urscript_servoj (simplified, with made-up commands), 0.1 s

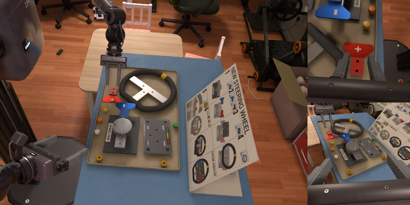R joints -7 137 -72 129 58 42 -119, 316 -325 261, 51 75 -41, 86 -45 25, 110. L joints 53 68 -80 117 -47 7 -140, 372 121 72, 0 -63 -77, -100 0 0, 35. Torso joints 806. Base. Camera 520 -713 919, 3 66 -75, 100 4 8
right: servoj([-0.1215, 2.3871, -1.2541, 2.2600, 1.0129, 0.7352, -2.0767])
right: rq_move(0)
left: servoj([0.9174, 1.1825, -1.3915, 2.0343, -0.8136, 0.1163, -2.4388])
left: rq_move(174)
set_torso([0.806])
set_base([0.000, 0.000, 0.0000])

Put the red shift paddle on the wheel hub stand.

left: servoj([0.8985, 1.1585, -1.4037, 2.0071, -0.7944, 0.1034, -2.4582])
set_base([0.000, 0.000, 0.0002])
